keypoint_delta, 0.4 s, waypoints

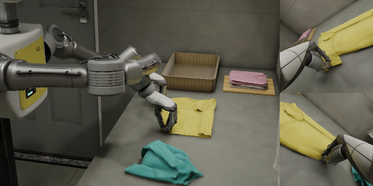R 95 709 1384, 3 100 0, 98 -3 -21, 0, tips 17 41 135, 26 54 136, 7 54 135, -11 51 131. L 72 706 1603, 3 100 0, -98 3 -20, 0, tips 17 -43 135, 26 -57 136, 2 -52 135, -11 -49 131. Base. Camera 726, 0 38 92, 100 0 0

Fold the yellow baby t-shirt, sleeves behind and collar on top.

R503492499493499501501500499t504535483i494481491m499489495r500501500 L508476503491500500500501498t504465483i495520491m503510495r500497501
